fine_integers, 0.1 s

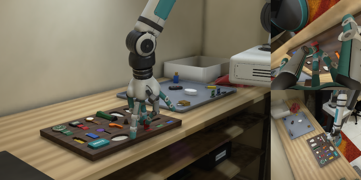R 398 281 835, 4 -19 -98, 99 -15 7, 2, tips 0 -8 147, 100 -33 139, 7 7 148, -6 6 149, -100 -33 139. Base. Camera -108 1140 1179, 52 -82 -24, -85 -53 -1
39802,28113,83509,22526,19327,-1339,152,0,-764,14656,9980,-3264,13913,683,743,14756,-593,616,14945,-9989,-3268,13927,0,0,0

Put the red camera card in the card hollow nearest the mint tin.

39821,28123,83150,22526,19327,-1332,0,0,-414,14469,9975,-3255,13916,297,395,14484,-170,55,14607,-9981,-3267,13934,-1,-1,0
